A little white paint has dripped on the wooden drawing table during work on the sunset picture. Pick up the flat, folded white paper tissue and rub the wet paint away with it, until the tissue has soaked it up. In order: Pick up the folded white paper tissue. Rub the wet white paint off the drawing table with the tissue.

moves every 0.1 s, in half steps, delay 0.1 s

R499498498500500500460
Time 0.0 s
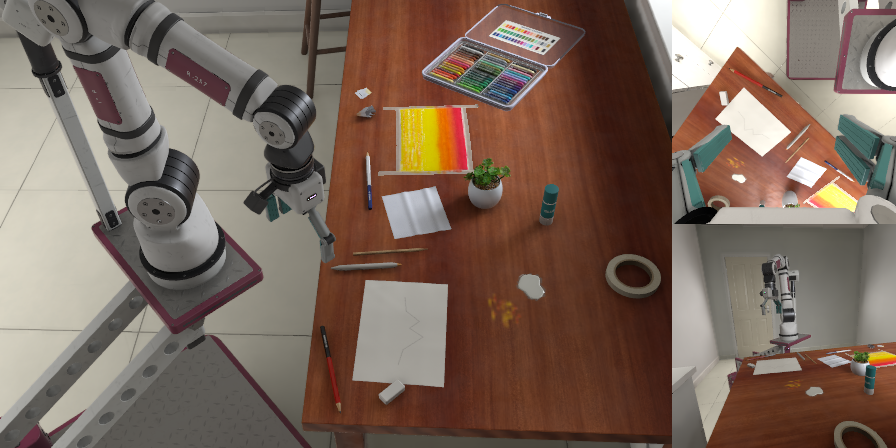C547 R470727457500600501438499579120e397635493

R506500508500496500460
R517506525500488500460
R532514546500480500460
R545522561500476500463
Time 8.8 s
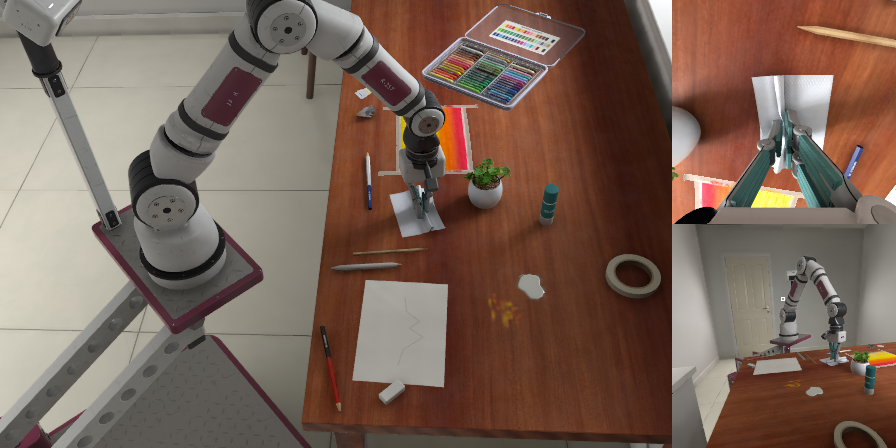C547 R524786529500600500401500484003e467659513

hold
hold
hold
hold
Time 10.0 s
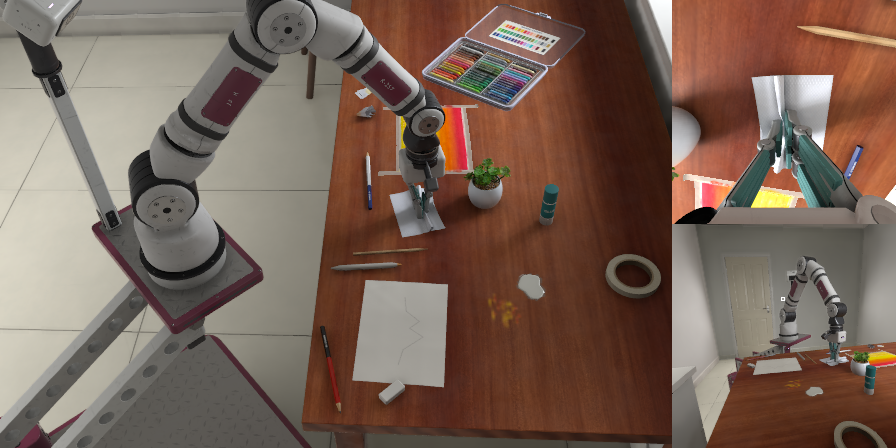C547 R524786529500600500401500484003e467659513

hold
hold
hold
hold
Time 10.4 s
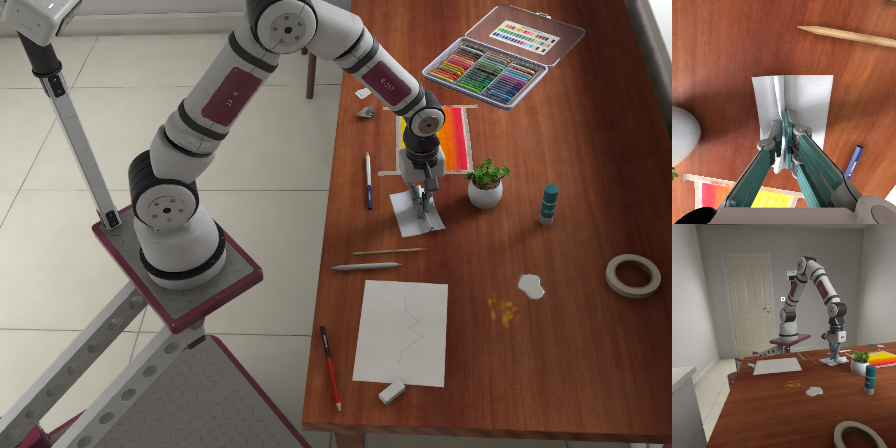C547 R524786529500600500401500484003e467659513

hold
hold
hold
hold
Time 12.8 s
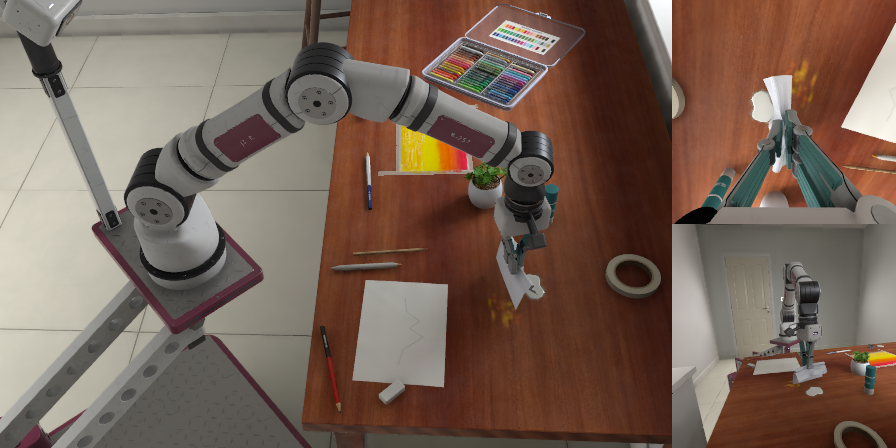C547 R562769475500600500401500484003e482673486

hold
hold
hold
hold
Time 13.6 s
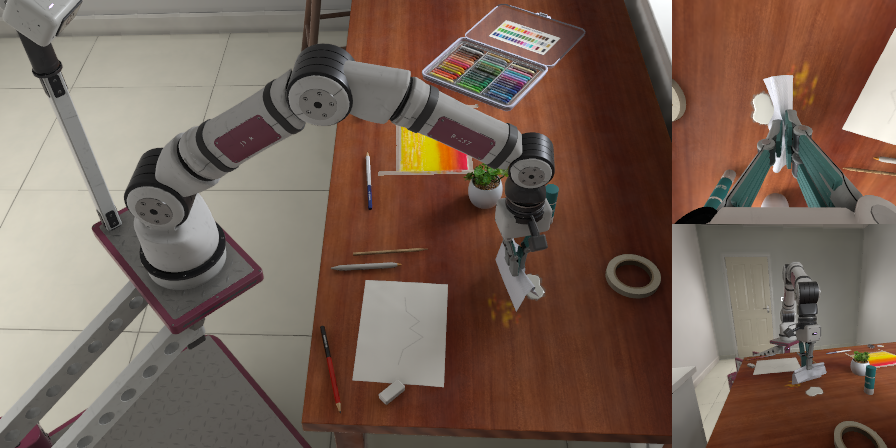C547 R563769475500600500401500484003e482673486

hold
hold
R503504501
R509514499
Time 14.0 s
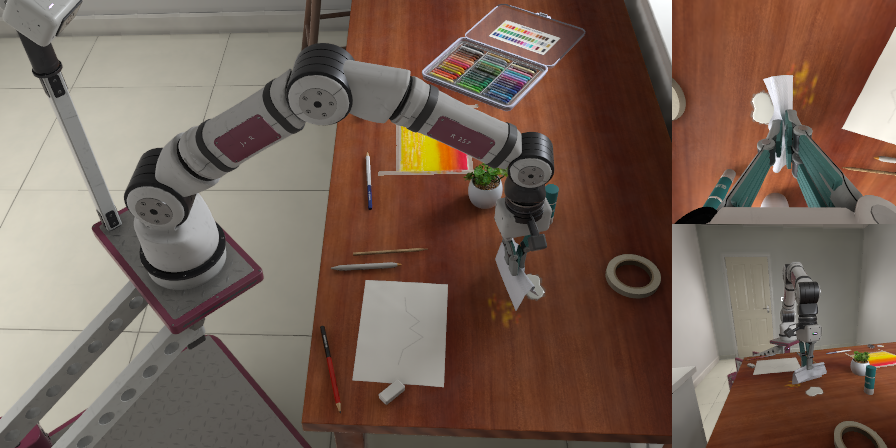C547 R563769475500600500401500484003e482673486

R516518501
R521514502
R522512504
R522512504
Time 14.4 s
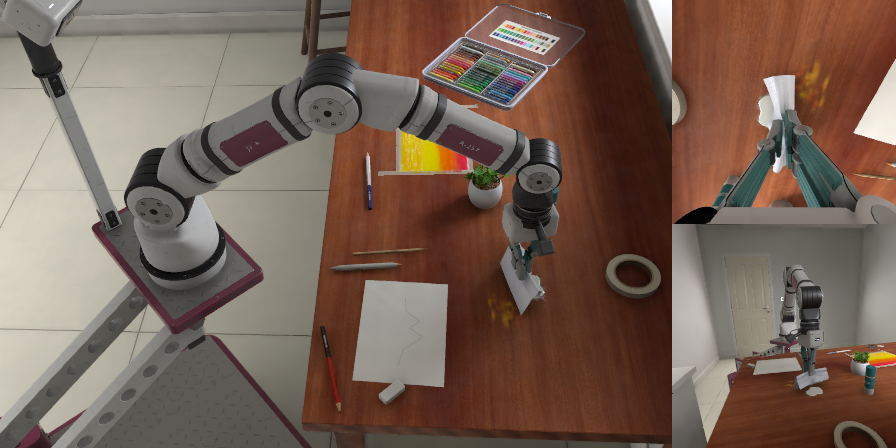C547 R567773475500600500401500484003e485678486

R519510504
R515510504
R507506500
R503500498
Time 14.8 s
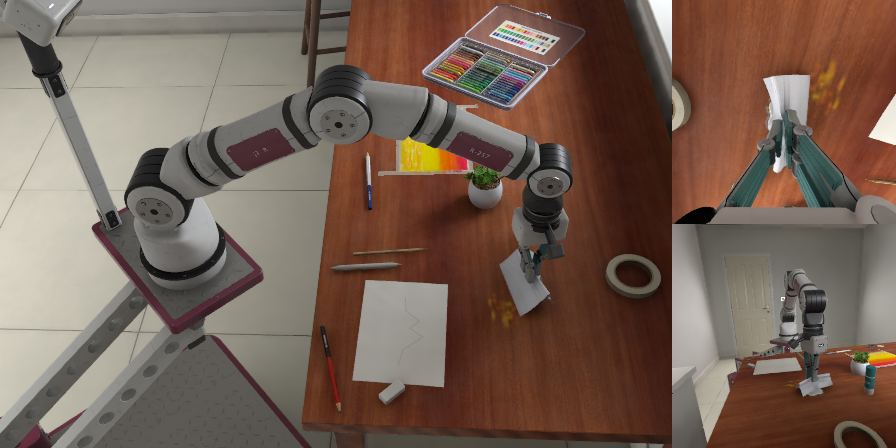C547 R571776476500600500401500484003e489683486

R502496492
R500498490
R501498494
R499498503
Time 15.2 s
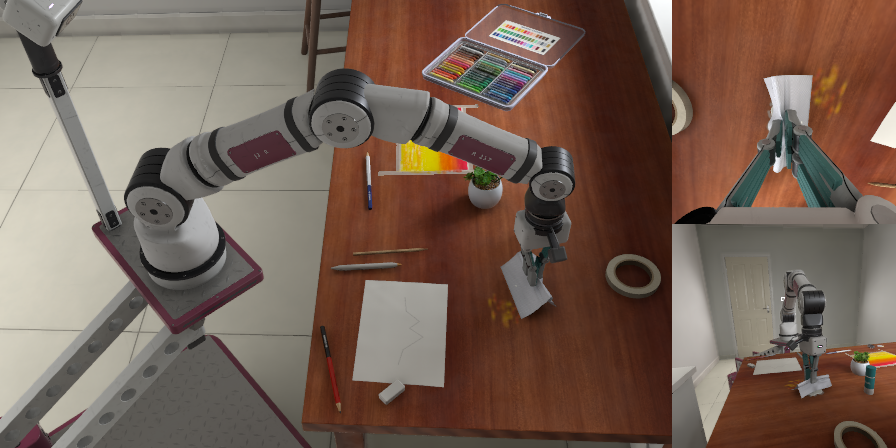C547 R572777474500600500401500484003e490685485

R497498514
R496498519
R496498519
R497496514
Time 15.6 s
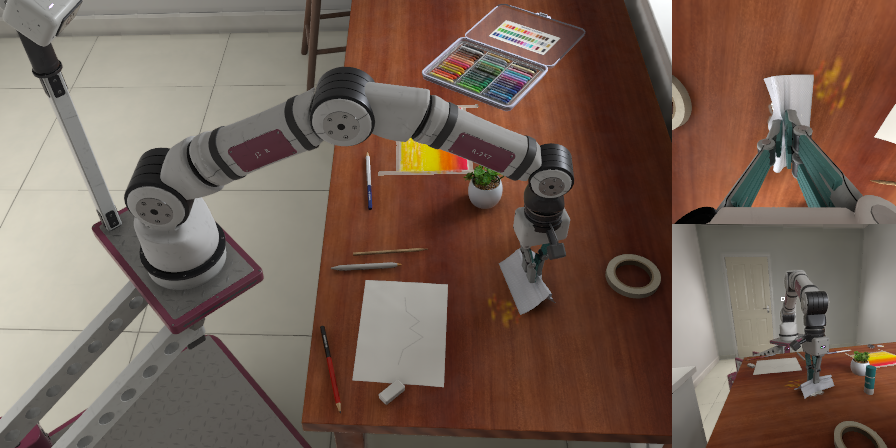C547 R572777477500600500401500484003e490685486

R499496503
R502498492
R502500482
R502498479
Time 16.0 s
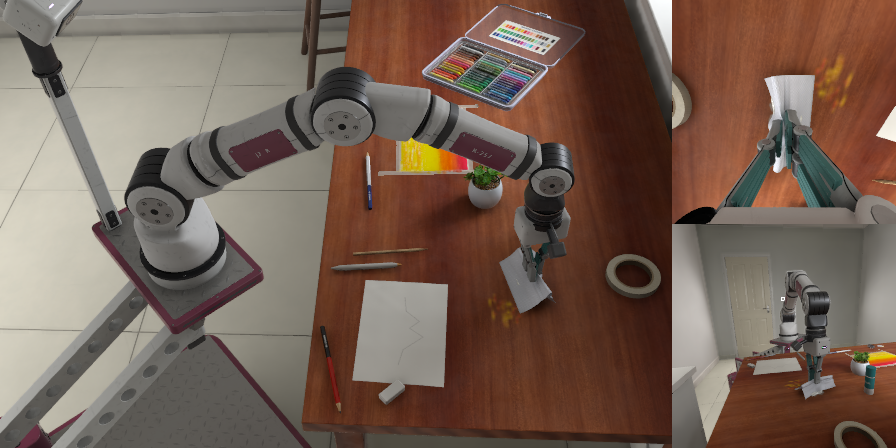C547 R572778477500600500401500484003e490685487

R504496481
R503496486
R501498497
R498498508
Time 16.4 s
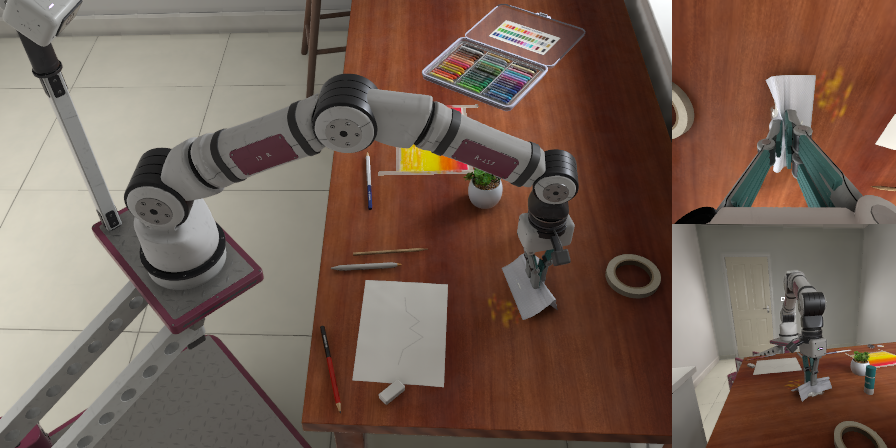C547 R573778474500600500401500484003e491687485

R496498519
R496498522
R496498519
R497498514
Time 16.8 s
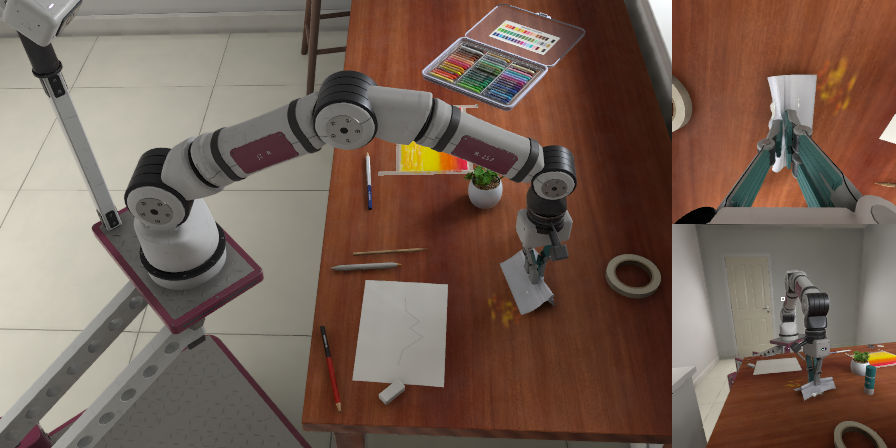C547 R573779478500600500401500484003e491687486

R499496503
R500496493
R502498482
R501498477
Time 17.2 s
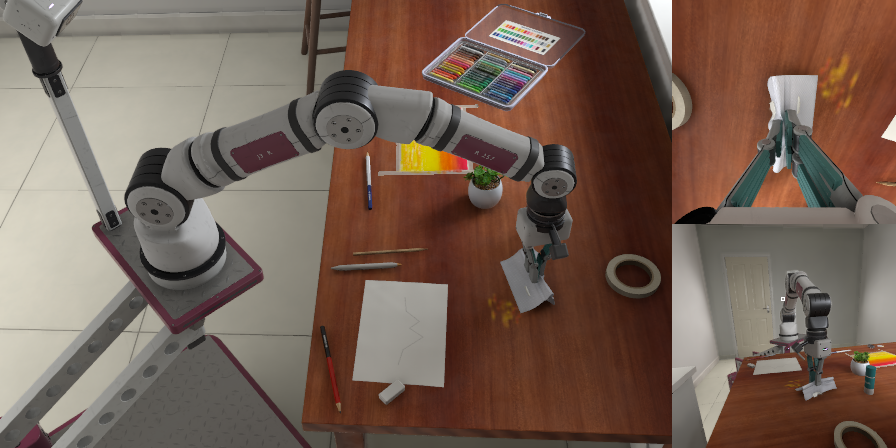C547 R573779478500600500401500484003e491687487

R502498482
R503498486
R501498497
R498496508
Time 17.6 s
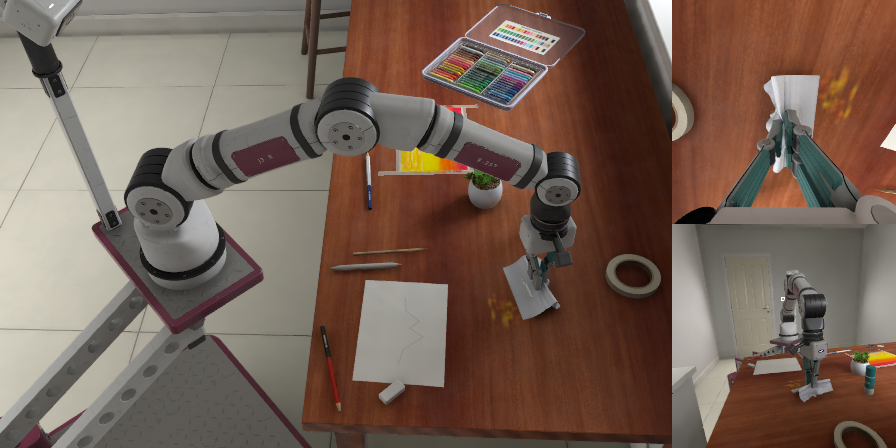C547 R574779474500600500401500484003e492689485

R496496519
R496498522
R495498521
R497498514
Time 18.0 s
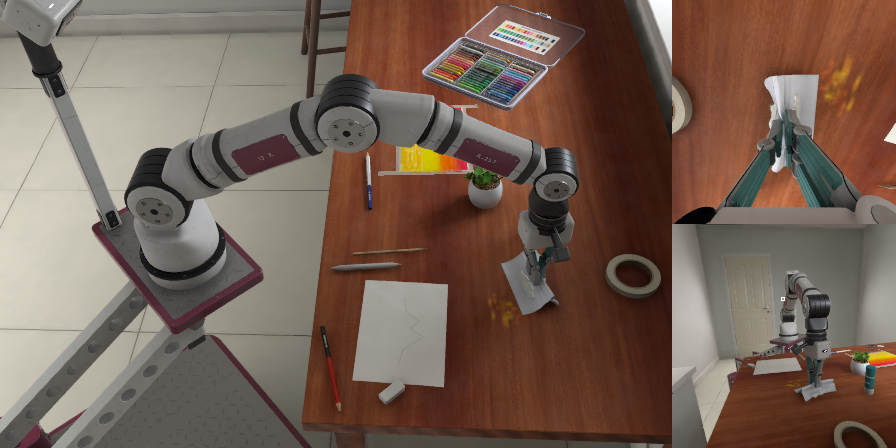C547 R574780478500600500401500484003e492688486

R499496503
R502498492
R502498482
R503498476
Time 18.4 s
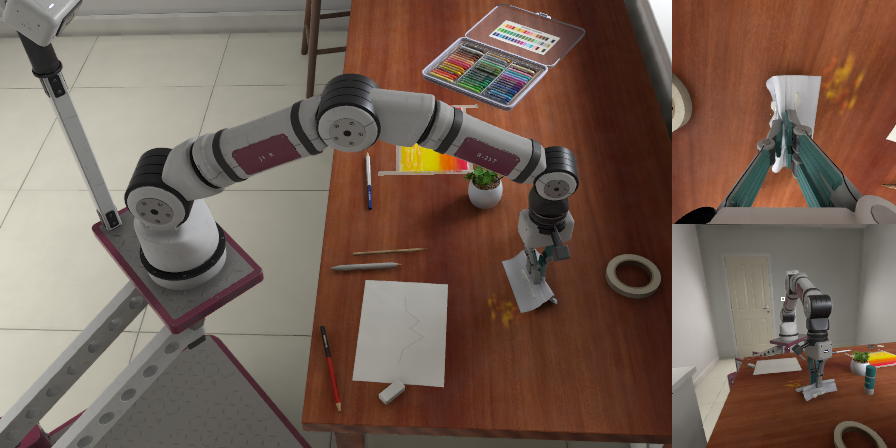C547 R574780478500600500401500484003e492688487

R502496479
R501498487
R499498498
R497498509
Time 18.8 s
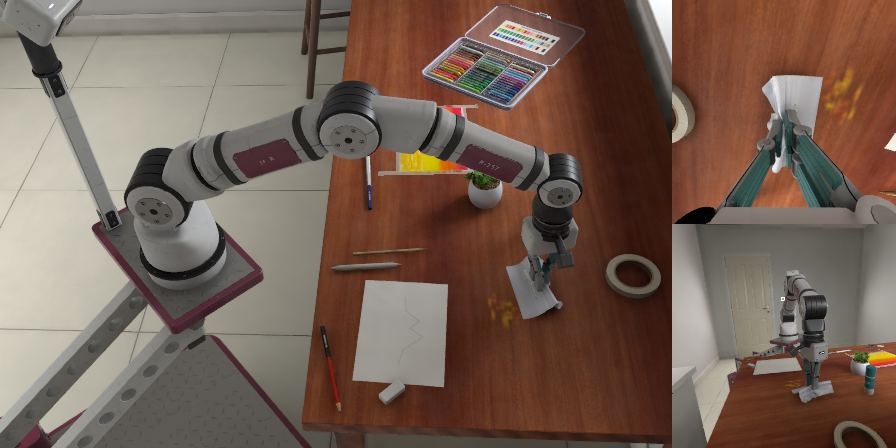C547 R575780474500600500401500484003e492690485

R496498519
R496498522e500496522
R496498519e501498516
R497496514e502500511
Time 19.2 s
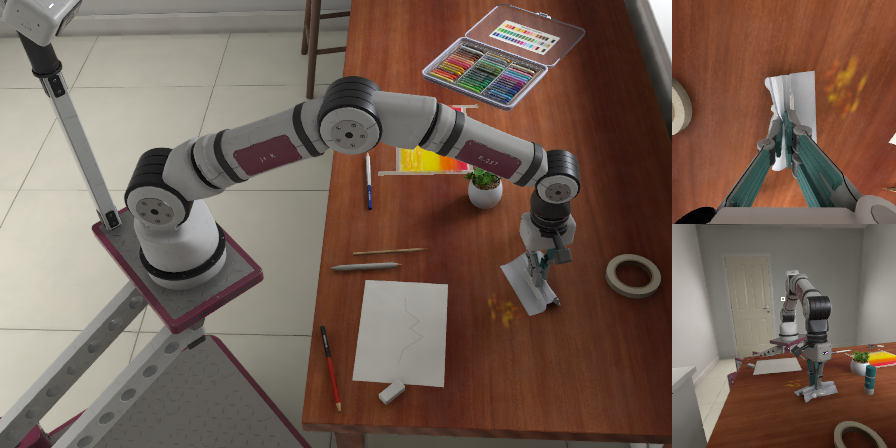C547 R575781478500600500401500484003e493690487

R498498501
R500496493
R502498482
R502498479
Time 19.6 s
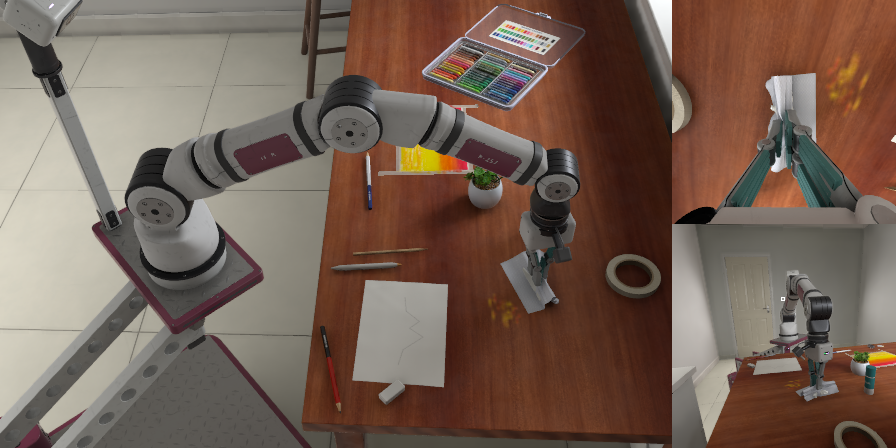C547 R575781478500600500401500484003e493690488

R502498482
R501496487
R499498498
R497498509
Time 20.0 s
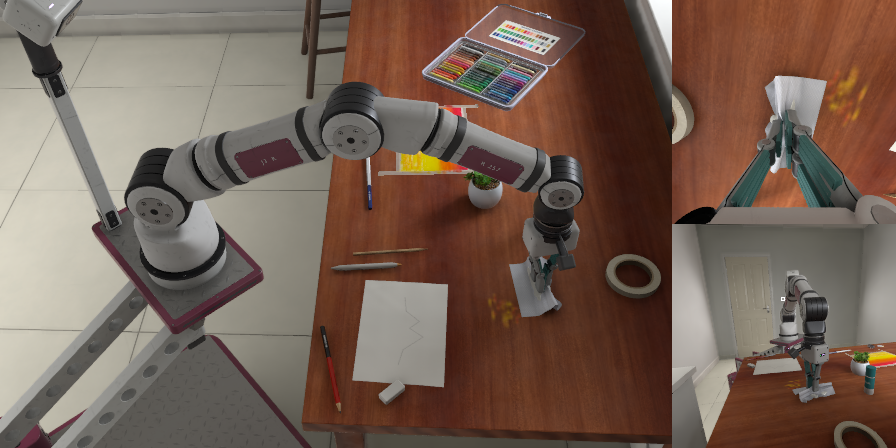C547 R576782474500600500401500484003e493692486

R497498517
R496496519
R496496515
R497496509
